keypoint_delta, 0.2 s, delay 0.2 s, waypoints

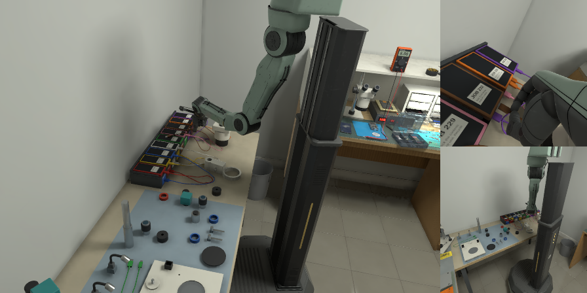R -84 921 1693, -14 99 3, 20 0 98, 0, tips 21 47 129, 25 64 132, 8 54 77, -13 51 69. Base. Camera 1745, 3 52 86, 100 -6 0

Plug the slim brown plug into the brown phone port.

R492498502499500495500500504t503511494i502488492m500500499r500500500
